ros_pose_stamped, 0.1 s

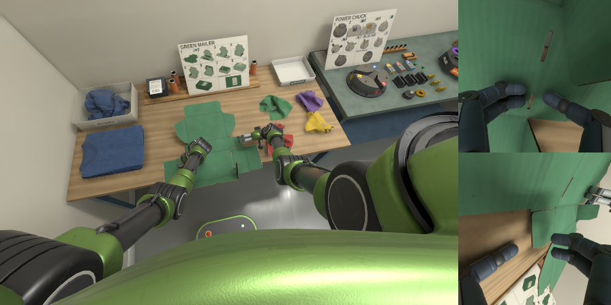R 600 -198 827, 28 78 -56, -42 62 66, 46, tips 0 -32 129, 12 31 130, -12 31 131. L 505 114 800, 9 8 -99, -13 99 6, 23, tips 0 20 127, 12 -20 126, -12 -20 128. Base. Camera 90 -16 1787, 41 -9 -91, -21 -98 0
right_pose: {position: {x: 0.6004, y: -0.1977, z: 0.8270}, orientation: {x: -0.135, y: 0.872, z: 0.415, w: 0.223}}
right_gripper: {position: 0.0456}
right_thumb: {thumb_x: 0.0000, thumb_y: -0.0319, thumb_z: 0.1294}
right_index: {index_x: 0.0115, index_y: 0.0309, index_z: 0.1305}
right_middle: {middle_x: -0.0115, middle_y: 0.0307, middle_z: 0.1305}
left_pose: {position: {x: 0.5048, y: 0.1140, z: 0.8002}, orientation: {x: -0.063, y: 0.996, z: 0.035, w: 0.049}}
left_gripper: {position: 0.0226}
left_thumb: {thumb_x: 0.0000, thumb_y: 0.0200, thumb_z: 0.1266}
left_index: {index_x: 0.0115, index_y: -0.0196, index_z: 0.1260}
left_middle: {middle_x: -0.0115, middle_y: -0.0199, middle_z: 0.1284}
base: {forward: 0.0000, left: 0.0000, turn_left: 0.000}

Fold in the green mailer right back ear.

right_pose: {position: {x: 0.5998, y: -0.1870, z: 0.8260}, orientation: {x: -0.135, y: 0.872, z: 0.415, w: 0.222}}
right_gripper: {position: 0.0453}
right_thumb: {thumb_x: 0.0000, thumb_y: -0.0313, thumb_z: 0.1296}
right_index: {index_x: 0.0115, index_y: 0.0309, index_z: 0.1304}
right_middle: {middle_x: -0.0115, middle_y: 0.0308, middle_z: 0.1304}
left_pose: {position: {x: 0.5026, y: 0.1178, z: 0.7918}, orientation: {x: -0.063, y: 0.996, z: 0.039, w: 0.049}}
left_gripper: {position: 0.0296}
left_thumb: {thumb_x: 0.0000, thumb_y: 0.0241, thumb_z: 0.1295}
left_index: {index_x: 0.0115, index_y: -0.0228, index_z: 0.1310}
left_middle: {middle_x: -0.0115, middle_y: -0.0226, middle_z: 0.1303}
base: {forward: 0.0001, left: 0.0000, turn_left: 0.000}
